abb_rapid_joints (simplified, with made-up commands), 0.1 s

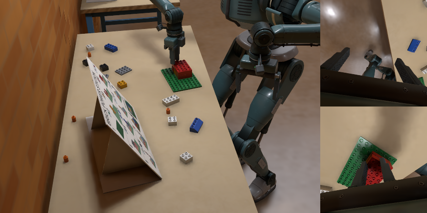R joints 86 51 -108 134 -108 77 149, 303 -171 62, 1 0 -100, -89 -45 -1, 31. L joints 123 80 -118 116 -84 92 -114, 370 379 199, 0 1 -100, 51 -86 -1, 110. Torso joints 331. Base. Camera 1271 1176 977, -45 -69 -58, -82 57 -4
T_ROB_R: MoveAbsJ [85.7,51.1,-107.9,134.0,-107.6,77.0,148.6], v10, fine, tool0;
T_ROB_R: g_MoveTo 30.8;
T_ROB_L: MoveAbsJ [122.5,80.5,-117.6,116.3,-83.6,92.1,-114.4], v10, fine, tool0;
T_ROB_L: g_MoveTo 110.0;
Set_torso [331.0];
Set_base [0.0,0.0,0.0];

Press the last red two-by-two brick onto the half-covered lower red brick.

T_ROB_R: MoveAbsJ [85.1,51.0,-108.2,133.7,-108.3,76.6,148.6], v30, fine, tool0;
T_ROB_R: g_MoveTo 21.4;
Set_base [-0.2,0.0,0.0];
